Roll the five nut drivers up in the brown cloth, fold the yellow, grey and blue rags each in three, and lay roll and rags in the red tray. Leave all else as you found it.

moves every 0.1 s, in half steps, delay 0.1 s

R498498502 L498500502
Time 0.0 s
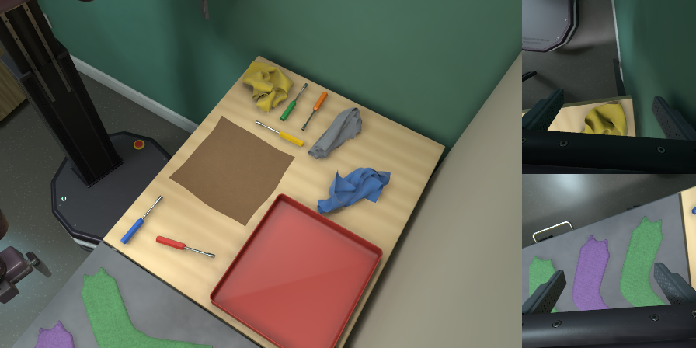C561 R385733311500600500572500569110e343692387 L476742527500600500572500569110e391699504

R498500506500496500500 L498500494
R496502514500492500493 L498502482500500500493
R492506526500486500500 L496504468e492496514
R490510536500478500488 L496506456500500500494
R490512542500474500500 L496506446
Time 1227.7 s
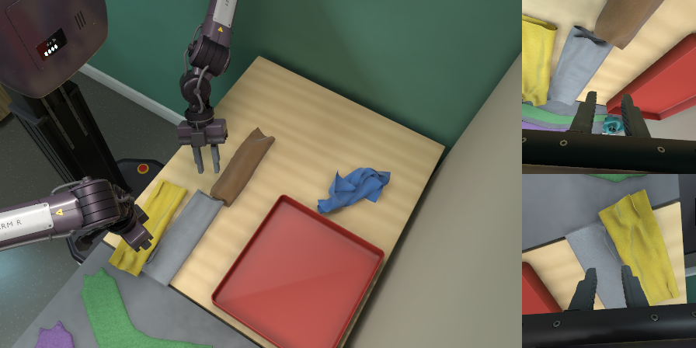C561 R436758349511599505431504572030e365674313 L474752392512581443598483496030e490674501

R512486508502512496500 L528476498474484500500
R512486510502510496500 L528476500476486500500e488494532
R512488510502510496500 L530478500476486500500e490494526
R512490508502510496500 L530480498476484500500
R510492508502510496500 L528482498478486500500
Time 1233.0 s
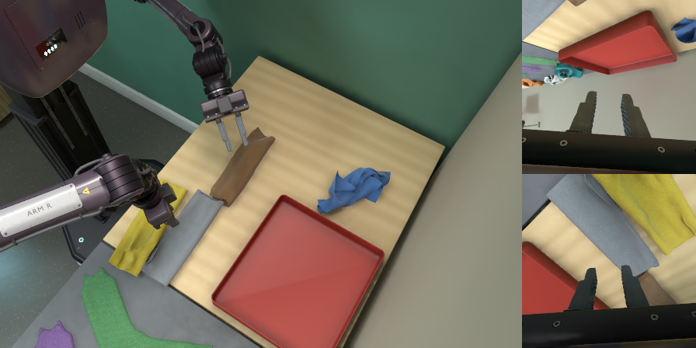C561 R455753363524597506459504591030e379679317 L492740403533549419594490533030e421712519

R556498548504522492500 L524484554484490500500
R556500548504522492500 L524486554484490500500
R556500548504522492500 L522486554484490500500
R556498548504522492500e552510532 L522486552486490500500e470490508
R552496546504520492500 L520486548486490500500e474492504
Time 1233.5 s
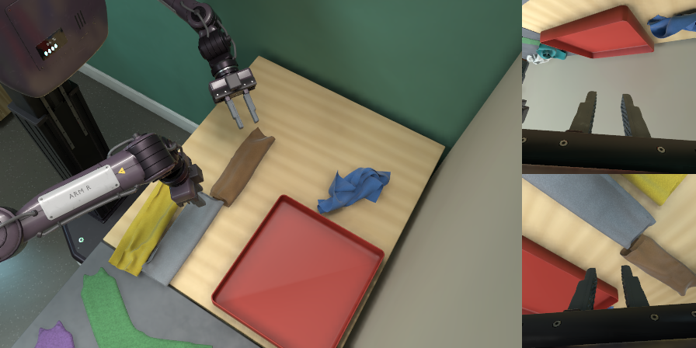C561 R471754376531595504479503598030e393685325 L499736418541536416590495542030e413706527

R546498540504518492500 L518488544486492500500
R534498530502514494500 L514488534490494500500
R524498520502510496500 L508492524494494500500
R512498510 L502494512
L498498502
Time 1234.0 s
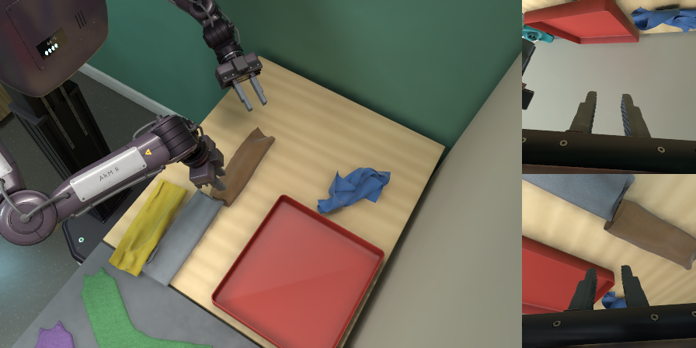C561 R483753386537593501495501600030e403687333 L504733429547528416587500549030e408704528

hold
hold
hold
hold
B503502500
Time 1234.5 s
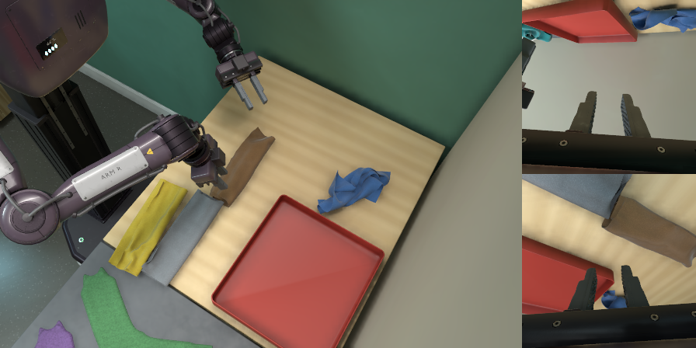C561 R483753387537593502495500600030e404687333 L504733430548528417587500550030e407704528

B510507500
B521515499
B532523499
B541528498
B546532498
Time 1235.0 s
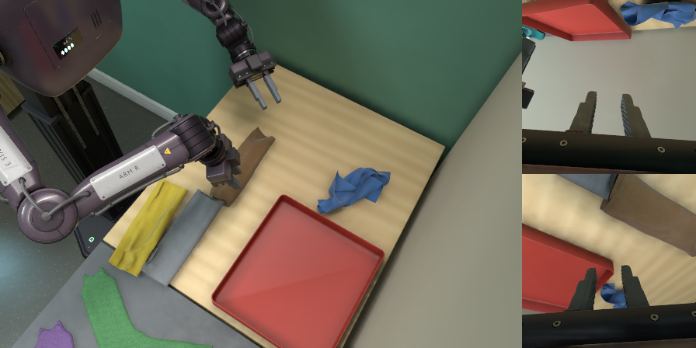C561 R495753387537593502495500600030e413687334 L516733430548527416587499549030e418704528

B547534498
B546533499
B543530499
B537525499
B527519499
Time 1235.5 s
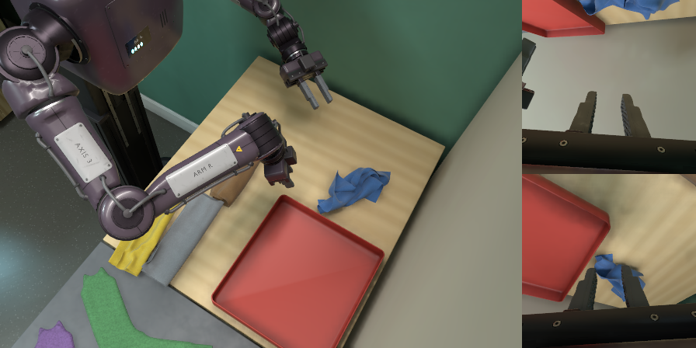C561 R526753388537593501496500600030e443687335 L548734431547528416587500549030e449704530

B517512499
hold
hold
hold
hold
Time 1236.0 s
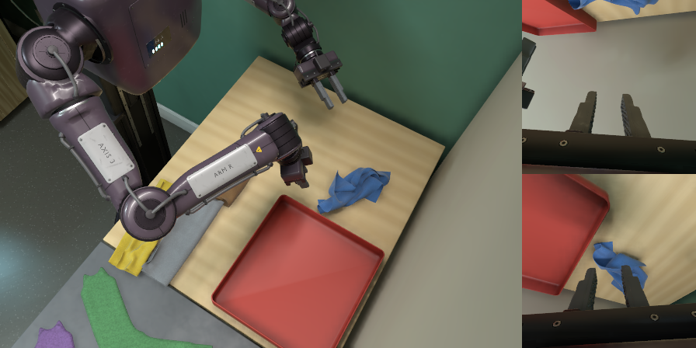C561 R533753388537593501496500600030e453687335 L555733431547528416587500549030e458703530

hold
hold
hold
hold
hold
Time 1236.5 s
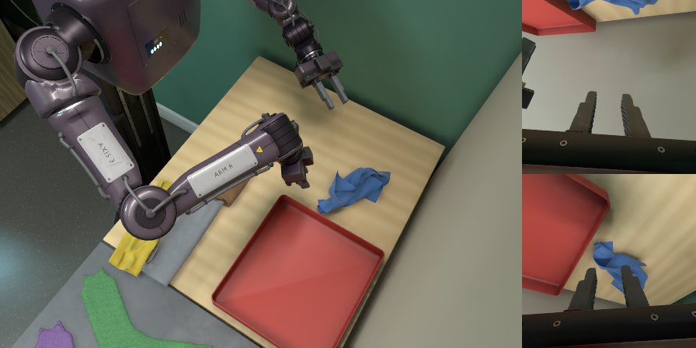C561 R533754388537593501496500600030e453687335 L555734431547528416587500549030e459704530

hold
hold
L502504498502500500500
L506516498508498500500e508510490
R498498500 L510530496514496502500e508518480
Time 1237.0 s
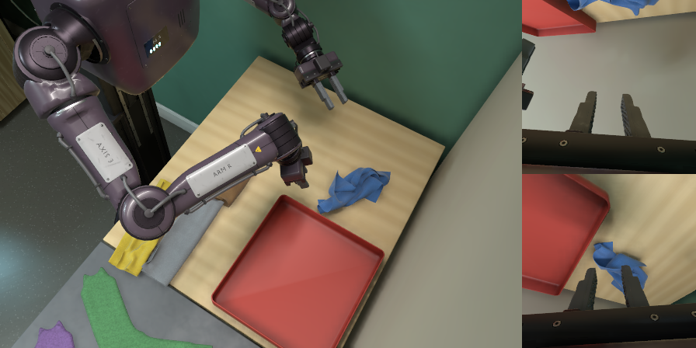C561 R533753388537593501496500600030e453687335 L555734431547529416587499549030e459704530

L514544494520496502500e512526472
L516558490528498502500e518532464
L516568486534498504500e522536454
L514572482538502506500e526538446
L508574476542506506500e533540438
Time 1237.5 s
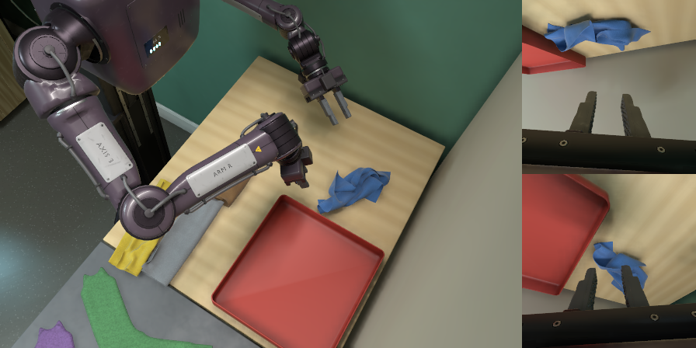C561 R533753388537593501496500600030e453687335 L559748428548547426586491550030e463711522

L502570472546512506500e537538434
L494564468548518506500e541536428
L490554464548522506500e545530424
L486542464548526506500e547524424
L484528466546528506500e547518424
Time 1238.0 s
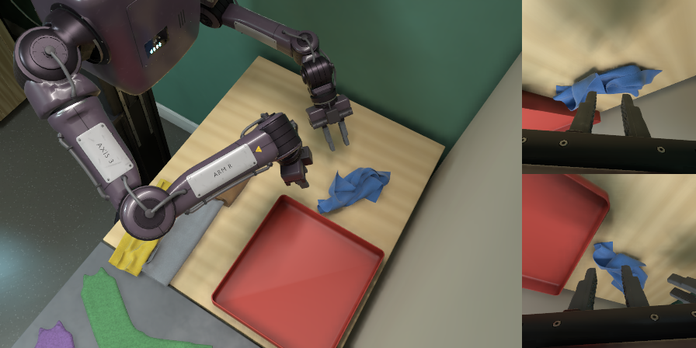C561 R533753388537593501496500600030e453687335 L560768419534579449593478528030e472720504

L484516468542530504500e543512426
L488504472540530502500e541506432
L490496478536528500500e537502440
L492492482528524500500
L494490488522520500500
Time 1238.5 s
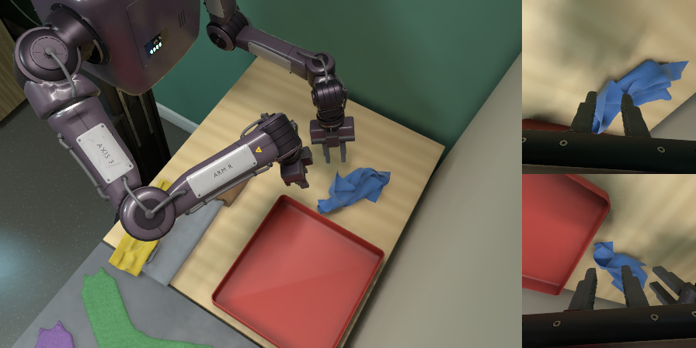C561 R533753388537593501496500600030e453687335 L557770411521594474597476492030e482723486

L498490494516514500500
L496494496508508500500
hold
hold
L500506498
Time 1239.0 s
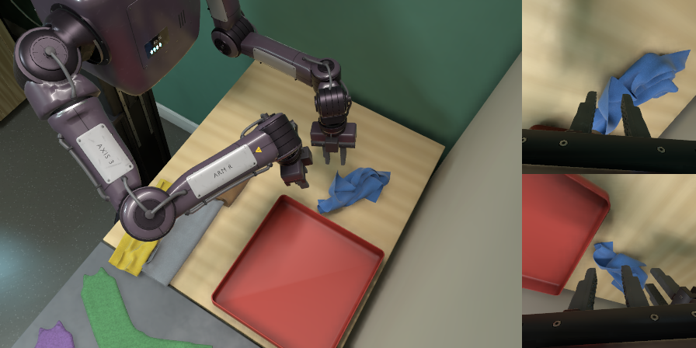C561 R533753388537593501496500600030e453687335 L557769410519596482596478481030e486723480

L502514496500500502496
L504522494500500504500
L504526490498500506493
L504528490498500506500
L502528490498500506500
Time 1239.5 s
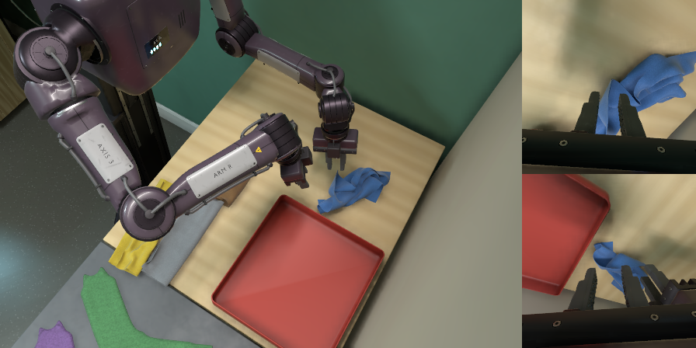C561 R533753388537593501496500600030e453687335 L558774408516597481596481481023e489722480

L502526492498500504500
L502522494498500504500
L502518496
L500518496
L500516498
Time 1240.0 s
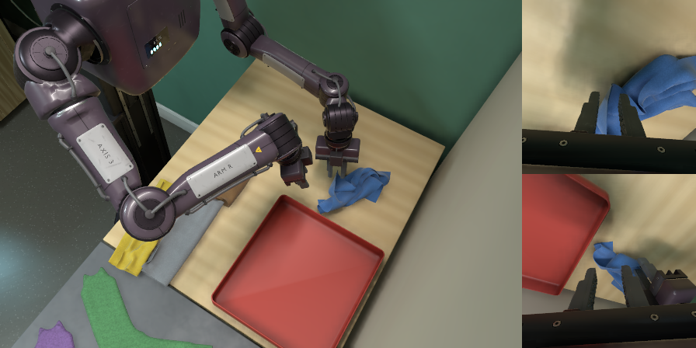C561 R533753388537593501496500600030e453687335 L559782406512597480597485481023e492722479

L500512498
L498508500
L498502500
L498500500
hold
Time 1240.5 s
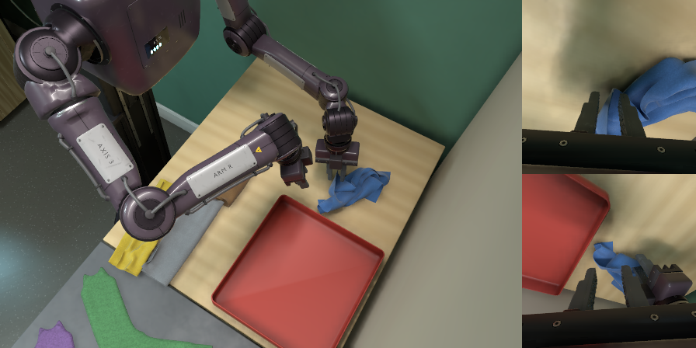C561 R533753388537593501496500600030e453687335 L559784406512597480597485481023e494721480

hold
hold
hold
hold
hold
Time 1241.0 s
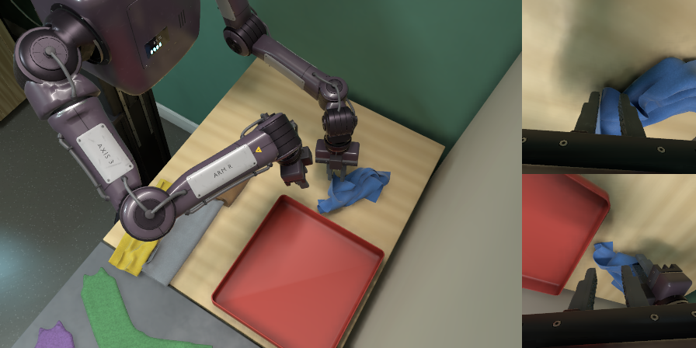C561 R533753388537593501496500600030e453687335 L559785406512597480597484481023e494721480

L498498500502504500500
L498498502504508500500
L498498502506514502500
L498498502506518504500
L496498502508520504500
L496498504510522502500
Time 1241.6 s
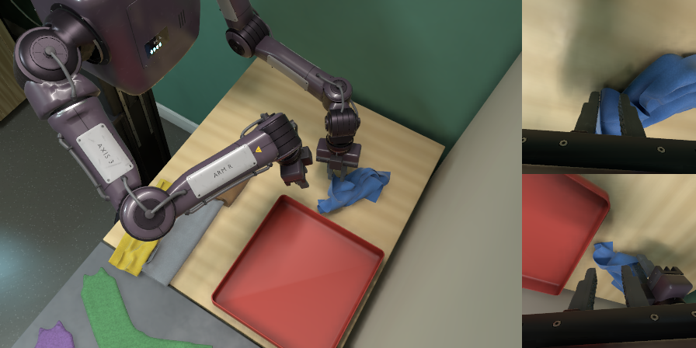C561 R533753388537593501496500600030e453687335 L559784406508598483595487471023e496720477

L496500504510522502500
L498500504508522504500
L496500504510522504500
L496500504510522504500
L496506504508520504500
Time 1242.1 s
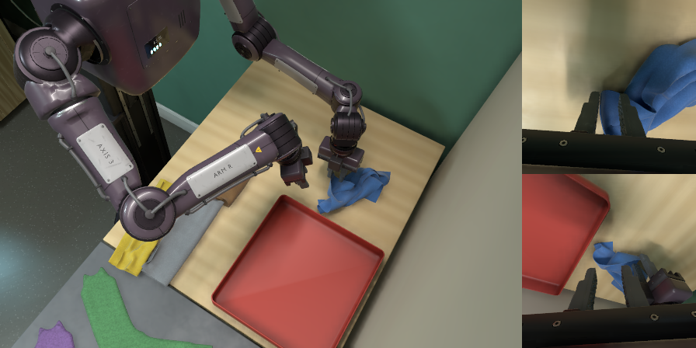C561 R533753388537593501496500600030e453687335 L559785407503600490587493451023e500719473

L498508504508518504500
L496508504506514502500
L496504502504510502500
hold
L498498500
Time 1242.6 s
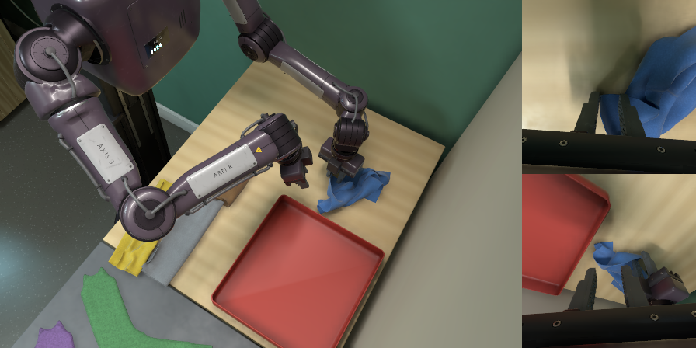C561 R533753388537593501496500600030e453687335 L559787407498600497579499438023e504717470

hold
hold
L498494500500496500500
L498490500498492500500
L496486498498488500500
L496484498496484500500
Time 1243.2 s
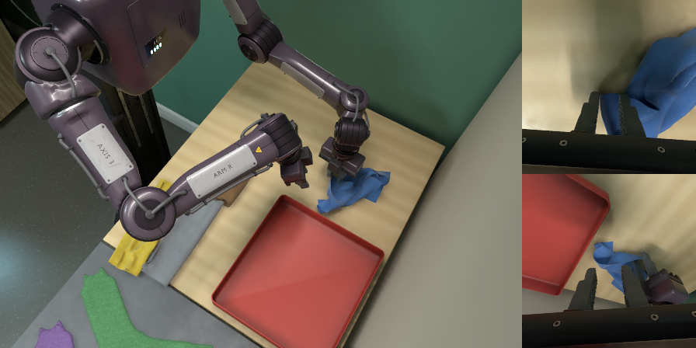C561 R533753388537593501496500600030e453687335 L559786407498600496581499441023e504717469

L496488498496480500500
L494494498496478500500
L494496494494478500500
L492498492494478502500
L490498492496480502500
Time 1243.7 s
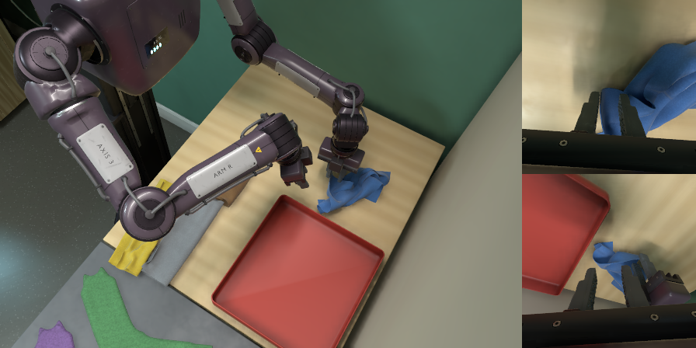C561 R533753388537593501496500600030e453687335 L558784406499600491591497458023e500718469

L490498492496480500500
L490500494498484500500
L492500496498490500500
L496500498498496500500
hold
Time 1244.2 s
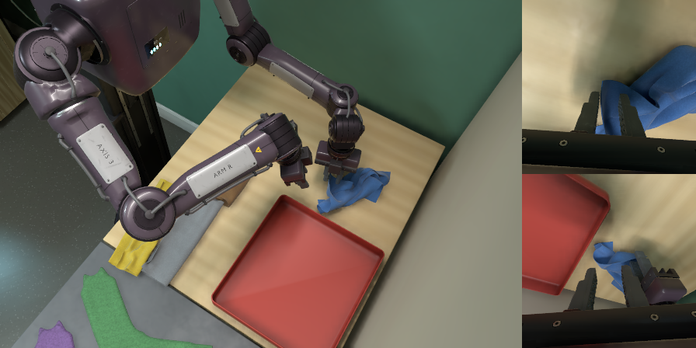C561 R533753388537593501496500600030e453687335 L556784404499599489596497471023e496720470

L498498500
hold
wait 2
L498498502500500502500
L496498502498498502497
L494498504498496504500
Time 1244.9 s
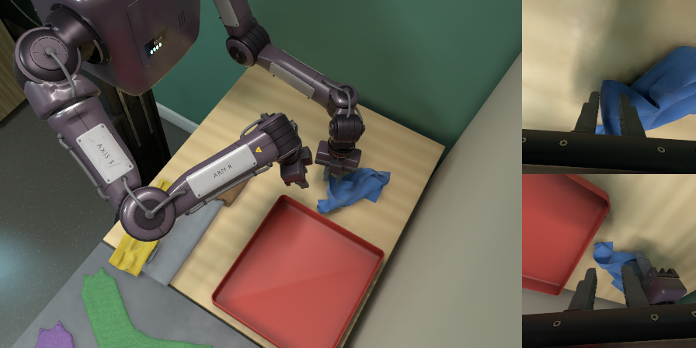C561 R533753388537593501496500600030e453687335 L556784404499599488596498472023e496720469

L492500506496496506495
L492498504496496506500
L492498504496496506500
L494500504496496506500
L496500502496496506500
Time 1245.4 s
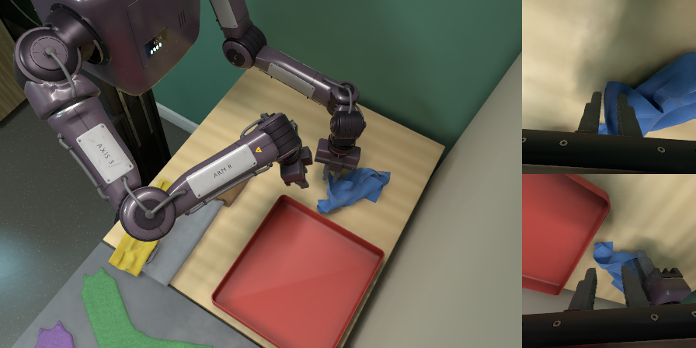C561 R533753388537593501496500600030e453687335 L555784405494599484597502476018e494720467

L498500502496496504500
L498500500498496504497
L498502500498498504500
L498502498498498504500
L498504500498498502500
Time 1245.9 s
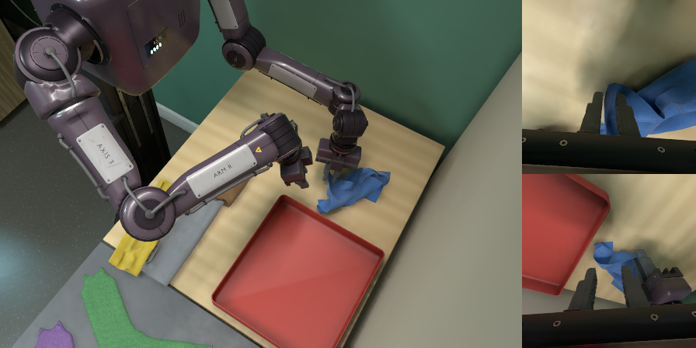C561 R533753388537593501496500600030e453687335 L554785405490598481597506478015e494720466

L500502500498498500500
hold
L498498500
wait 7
L498498502500500500485
hold
hold
L496498500
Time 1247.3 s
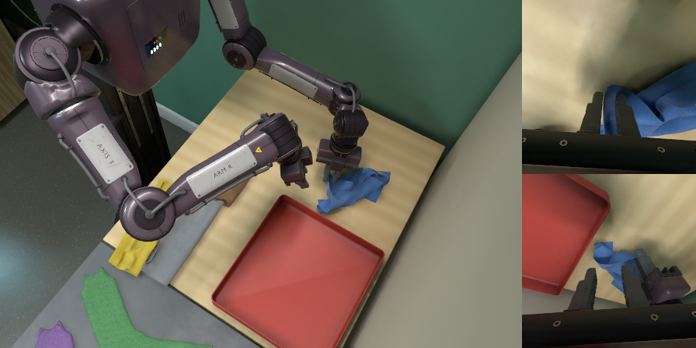C561 R533753388537593501496500600030e453687335 L555786405490597480598506480015e494720466

hold
hold
hold
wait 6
L500492500498502498500
L504482498496506494500
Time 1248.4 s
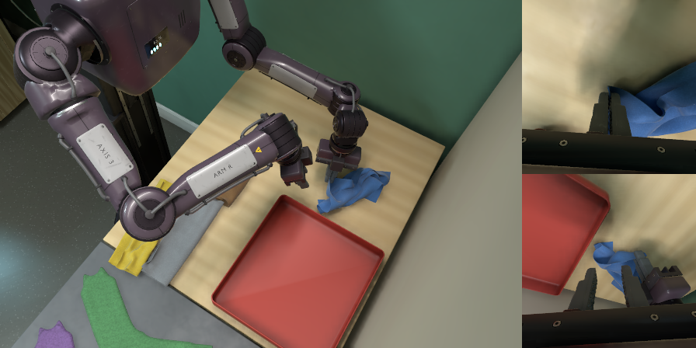C561 R533753388537593501496500600030e453687335 L554786405490597480598506480002e494720466

L508472496494510490500
L510466496494512488500
L512462494492512484500e494502502
L516460492492514484500
L518462490492514484500
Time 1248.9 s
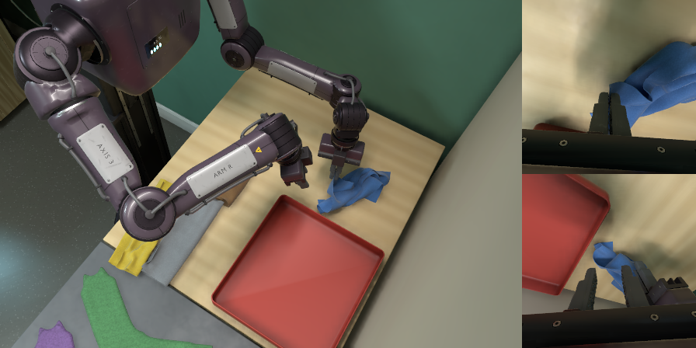C561 R533753388537593501496500600030e453687335 L557779404497597476596495471002e492720466

L520462488492514482500
L520466488490514482500
L522468488490514484500
L522470488492514484500
L524470484492514484500
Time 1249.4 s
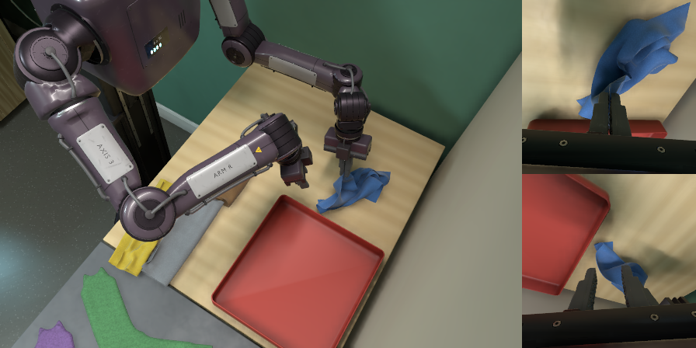C561 R533753388537593501496500600030e453687335 L563769401509594468589478460002e494721470

L526472482492512484500
L530474482492512484500
L530476482492512484500
L532476482492512484500
L532478480492512486500
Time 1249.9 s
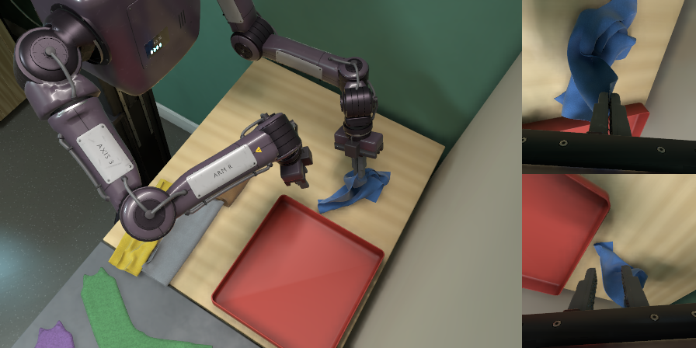C561 R533753388537593501496500600030e453687335 L571762396518590460579462451002e500719474

L528482482494512486500
L522486486496508488500
L514490490496506492500
L506494494
hold
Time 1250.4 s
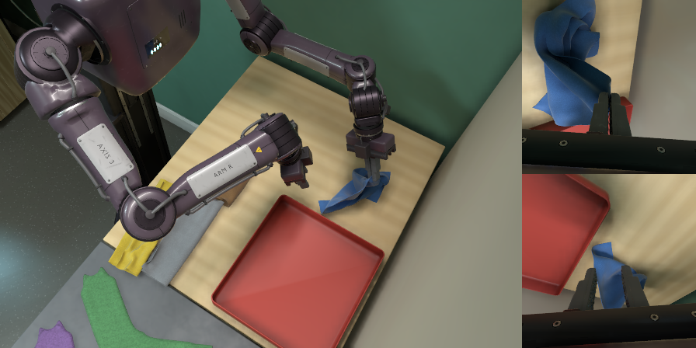C561 R533753388537593501496500600030e453687335 L579759391524585454569452447002e505717476

hold
hold
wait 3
R498500500502506500500 L498498500500500502500
R500504500502512502500 L498500500498502504500
R502508500504520504500 L498502500498504506500
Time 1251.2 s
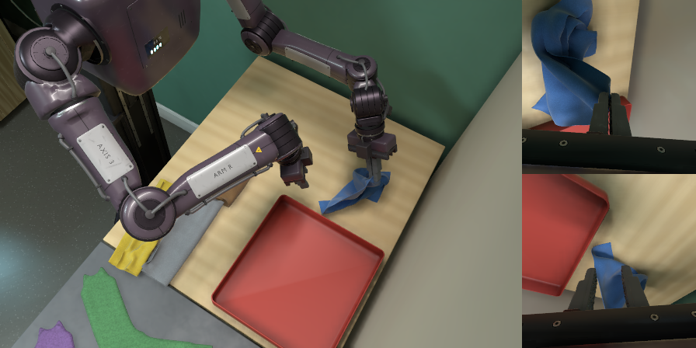C561 R533754388537593501499499600030e453687336 L579758391523585453570452447002e506717476

R504510498506528506500 L498502500496504508500
R504512498506532506500 L500502500496502510500
R504514500508534506500 L498502500496504510500
R506516500508534506500 L498502500496504510500
R506514498508534506500 L498504500496504510500
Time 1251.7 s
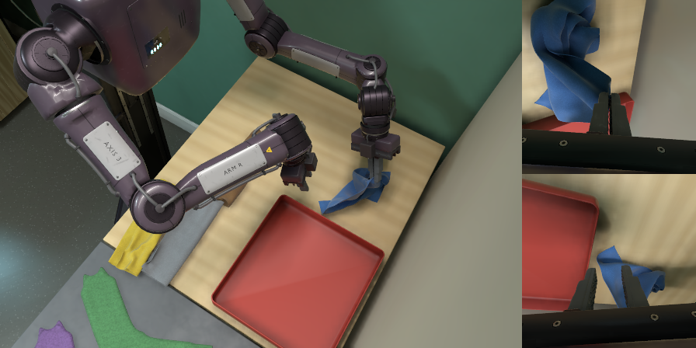C561 R535757388531595497527494596030e456690341 L579760391514585449572456446002e508715473

R506514498508534506500 L498502500496504510500
R506518498506534506500 L498502500496504512500
R508518500506536506500 L500502500496504512500
R510518500508536506500 L498504500496504510500
R510518498508534506500 L498502500496504510500
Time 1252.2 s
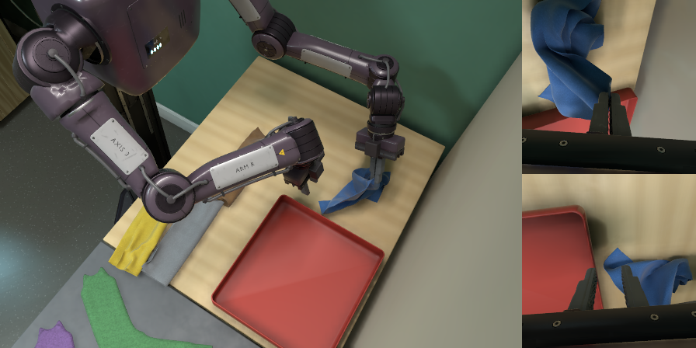C561 R538762387523597495557491581030e460693347 L580761391503584446574461445002e512712469

R508518498508534506500 L498502500496504510500
R508520500508534506500 L498502500498504508500
R510520500508534506500 L496502498498502506500
R510520498506534506500 L498500500
R512520498506534506500 L498500500498502504500
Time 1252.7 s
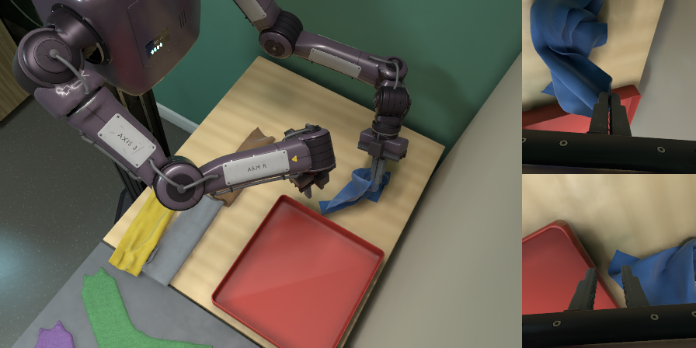C561 R541768387515599496581490557030e464694355 L580762390495582443575466444002e516709467

R514522500508534506500 L498502500
R516522500508534506500 L498502500500502504500
R514522500506532504500 L496502498500502504500
R512520500506530504500e512502534 L496500498
R506516498506524504500e508504530 L496500500498500502500
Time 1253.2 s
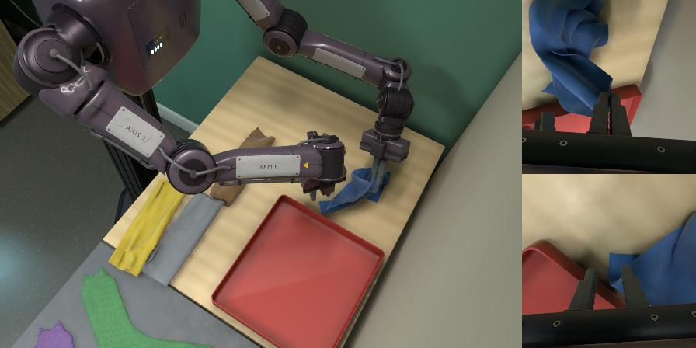C561 R546775387508600498596493529030e469693363 L580763390491581442576468443002e519707466

R502512500504516502500e508500520 L496500500
hold
R498500500500502500500
hold
hold
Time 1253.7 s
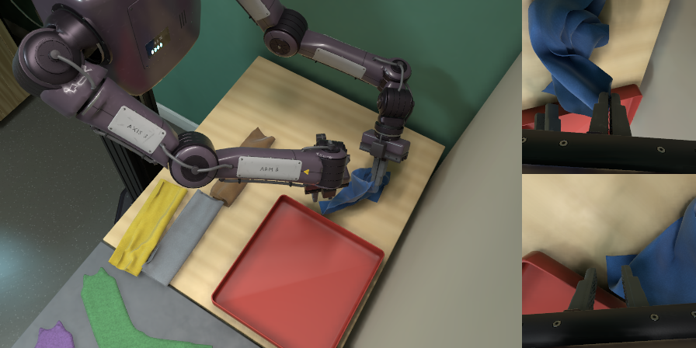C561 R547778387506600500598494518030e470694367 L580764390491581442576468443002e519707466

hold
hold
R494496498
L494496500
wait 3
R496504500
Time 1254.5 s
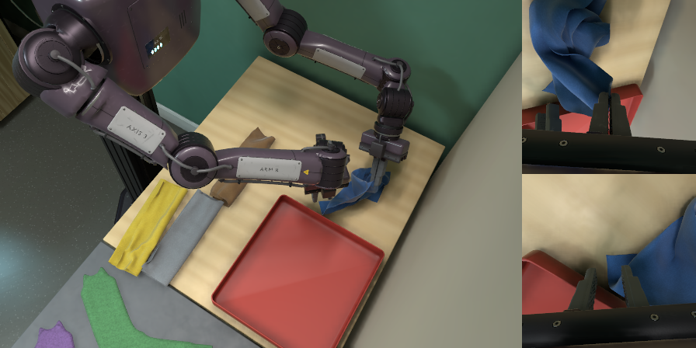C561 R547777387506600500598494518030e470694367 L580764390491581442576468443002e519707466

R496510500
R494518500500502500500
R496522500
R496522500500502502500
R496518500502502502500
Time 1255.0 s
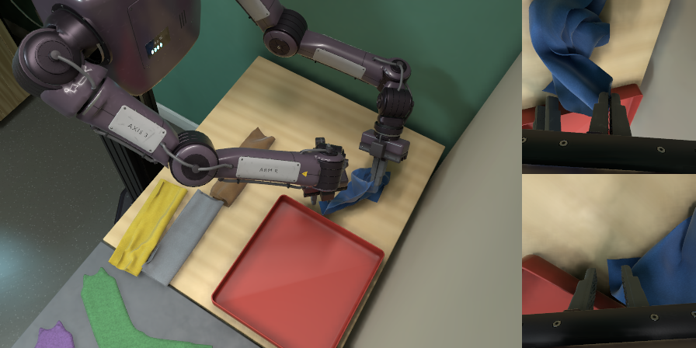C561 R547782387505600500598495517030e470695368 L580764390491581442576468443002e519707466

R498514502
R498512500500502500500
R502508500
R506504502
R504502502
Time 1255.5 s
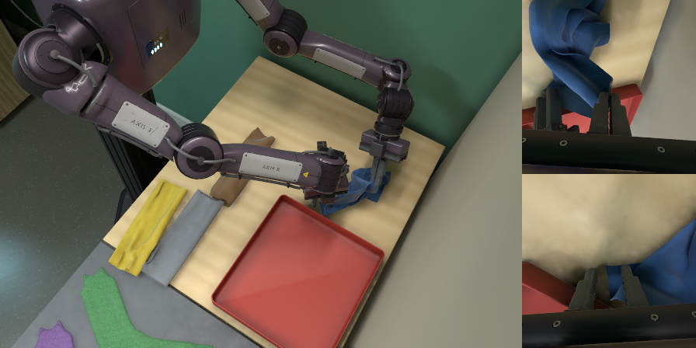C561 R548786387504600500599496516030e472693372 L580764390491581442576468443002e519707466

R502502500
R500500498e508492514
R498498500e504496510
Re504498508
hold
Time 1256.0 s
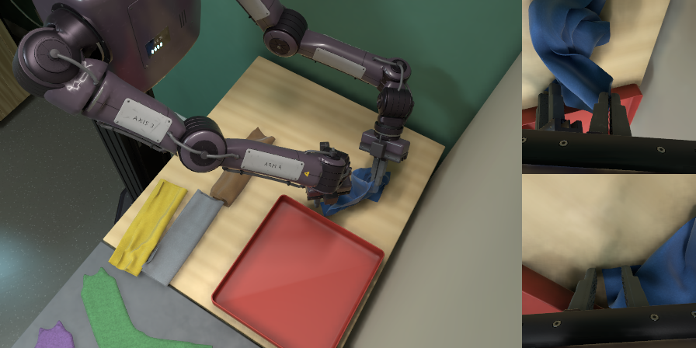C561 R549787387504600500599496516030e473692375 L580764390491581442576468443002e519707466

R496496500
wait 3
R496496498e506496508
R498498498e506496510
R498498498e506494510
Re506494508
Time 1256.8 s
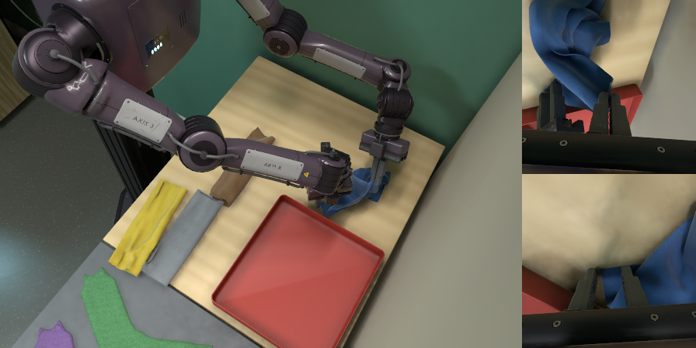C561 R550787387504600500599496516030e473692375 L580764390491581442576468443002e519707466

R498496498500500500500e504496508
hold
hold
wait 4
R494498498
R494500498e502500506
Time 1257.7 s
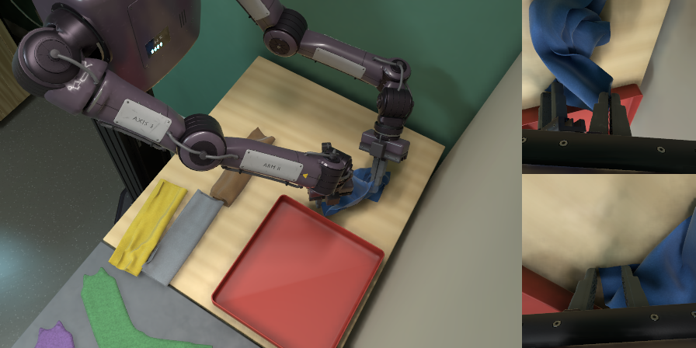C561 R551787387504600500599496516030e473692376 L580764390491581442576468443002e519707466

R494502500
R496502500500500500496
R496500500e502502506
R496500500e494512502
Re492512504 L498498498
